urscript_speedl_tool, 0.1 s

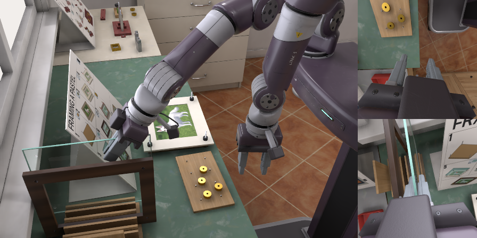R -154 562 583, -56 82 -10, -17 0 99, 8. L 186 621 598, -1 100 0, 100 1 -1, 44. Base. Camera 792, 0 62 79, 100 -1 0

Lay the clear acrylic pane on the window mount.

speedl(in_tool([0.002, 0.077, -0.124, 0.22, -0.08, -0.46]), a=5) # right
rq_move(255) # right
speedl(in_tool([-0.002, 0.004, -0.001, 0.00, 0.00, 0.00]), a=5) # left
rq_move(135) # left
set_base([0.000, 0.000, 0.00])
